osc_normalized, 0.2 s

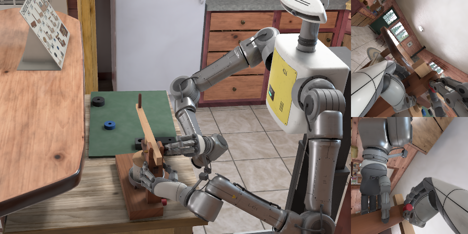R 561 189 245, 99 10 3, -9 70 71, 14, tips 16 34 133, 26 63 135, 8 66 135, -11 46 60. L 594 193 186, 8 -100 1, -100 -8 -1, 42, tips 15 -30 133, 28 -88 136, 8 -88 136, -11 -89 131. Base. Camera 812 1472 1163, -18 -84 -52, -98 18 5

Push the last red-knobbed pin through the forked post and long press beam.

[-0.004, 0.005, 0.001, 0.000, 0.000, 0.000, 0.99, 0.025, 0.003, 0.000, 0.000, 0.000, 0.000, 0.000, 0.000, 0.000, 0.000, 0.000, 0.000, 0.008, 0.002, 0.001, 0.000, 0.000, 0.000, 0.48, 0.003, 0.006, 0.000, 0.000, 0.000, 0.000, 0.000, 0.000, 0.000, 0.000, 0.000, 0.000, 0.000, 0.000, 0.000]
